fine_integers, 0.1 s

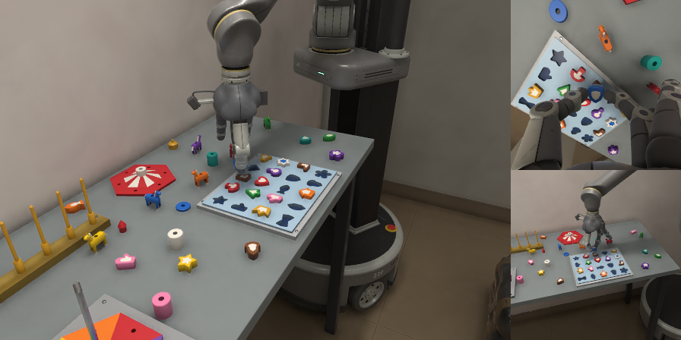R 571 330 871, 1 0 -100, -32 -95 0, 26, tips 0 -26 176, 30 116 165, 0 23 178, -30 111 168. Base. Camera 910 1042 1278, -41 -77 -49, -88 48 -2
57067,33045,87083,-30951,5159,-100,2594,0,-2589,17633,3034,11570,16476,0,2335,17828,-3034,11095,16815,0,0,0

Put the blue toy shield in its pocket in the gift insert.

52349,36230,86869,-29722,10091,24,1147,0,-2298,17539,3034,11613,16453,0,1803,17690,-3034,11683,16310,-2,0,-3
